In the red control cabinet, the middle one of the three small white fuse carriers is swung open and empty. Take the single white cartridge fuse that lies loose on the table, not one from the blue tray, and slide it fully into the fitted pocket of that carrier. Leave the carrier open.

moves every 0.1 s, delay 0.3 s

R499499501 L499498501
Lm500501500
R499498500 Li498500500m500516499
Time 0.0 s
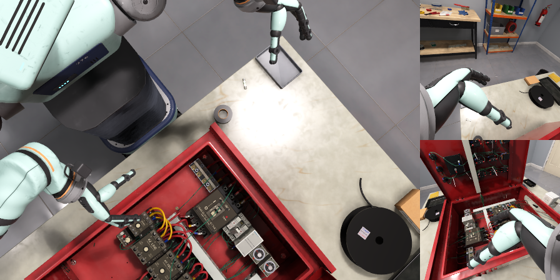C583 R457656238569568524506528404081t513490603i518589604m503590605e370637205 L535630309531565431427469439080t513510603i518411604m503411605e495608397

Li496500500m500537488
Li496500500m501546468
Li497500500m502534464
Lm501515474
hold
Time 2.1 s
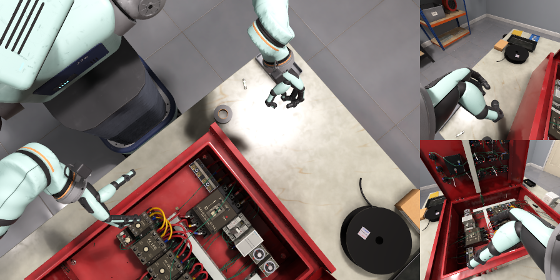C583 R457656238569568524506528404081t513490603i518589604m503590605e370637206 L540680289472573437407464500017t514483591i514442592m505463563e520639391

L497525507496506500500t500498500i500501500m501500500
L497509504t501496498i501504498m500500499
Lt501500500i499498501m500500501
Lt500501501i500498501
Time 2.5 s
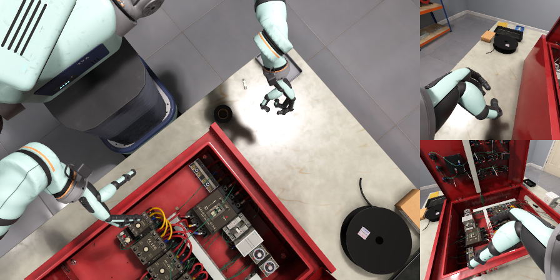C583 R457656238569568524506528404081t513490603i518589604m503590605e370637205 L540698292462568437408464517011t514478590i515445591m505463562e520655396

Lt500502501
Li500499500
hold
L498496502
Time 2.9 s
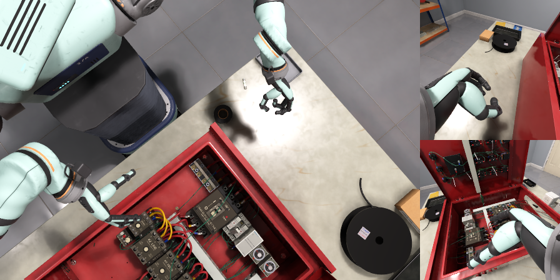C583 R457656238569568524506528404081t513490603i518589604m503590605e370637205 L540699292462568437408464517012t515478591i515443592m505463563e520655397

hold
L498497501
hold
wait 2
L498501502500501500500
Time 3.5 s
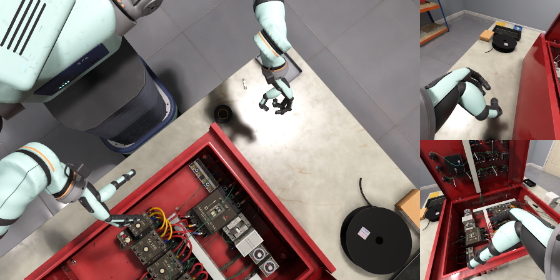C583 R457656238569568524506528404081t513490603i518589604m503590605e370637205 L539698292462568437408464517013t515479591i514443591m505463563e520655397

L497512506498503500500
L496527512496505499500
L495541521494506498500e484539520
L494552533492505496500e471548530
L492557546492503492500e457547537
L489555558494499489500e445537541
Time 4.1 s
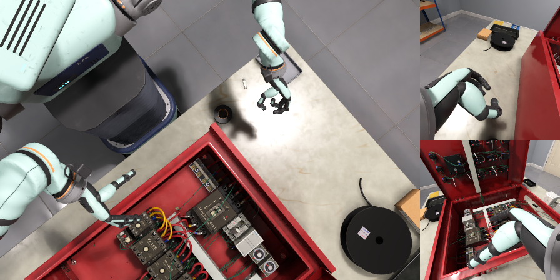C583 R457656238569568524506528404081t513490603i518589604m503590605e370637205 L538707295459566437409465524013t515479591i514443591m505463563e516665403

L487550567496496486500e436527540
L486541570500494485500e434516535
L487530566503493486500e440506527
L488519553504495488500e453500518
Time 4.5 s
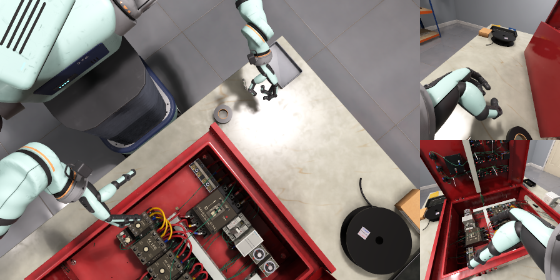C583 R457656238569568524506528404081t513490603i518589604m503590605e370637205 L535732317466563431406480528013t515479591i514443591m505463563e492681420

L492509533504497492500e471498510
L496503514
hold
hold
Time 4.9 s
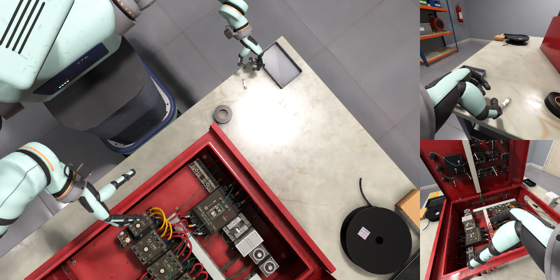C583 R457656238569568524506528404081t513490603i518589604m503590605e370638205 L531744343485571431402499520013t515479591i514443591m505463563e471682429

hold
hold
hold
hold
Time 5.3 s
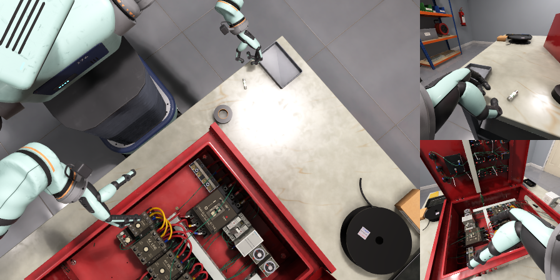C583 R457656238569568524506528404081t513490603i518589604m503590605e370638205 L530745345486572432402500519013t515479591i514443591m505463563e470681430

L500498499
hold
hold
L498503493
L497508486
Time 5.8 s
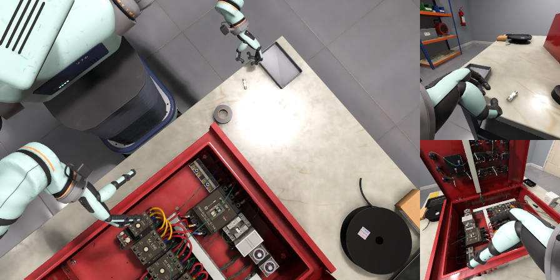C583 R457656238569568524506528404081t513490603i518589604m503590605e370637205 L530745345486572432402500519013t515479591i514443591m505463563e471681430

L498511482500500499500
L498513481
L497514482
L497512485
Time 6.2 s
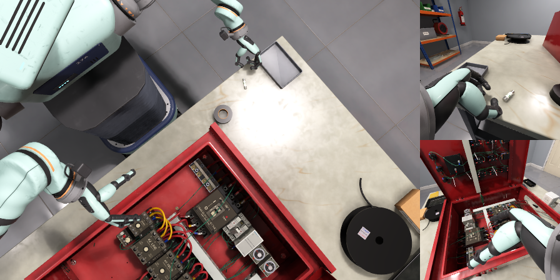C583 R457656238569568524506528404081t513490603i518589604m503590605e370637205 L530749339487572432402500519013t515479591i514443591m505463563e469690426

L497509490
L498506495
L499503498
hold
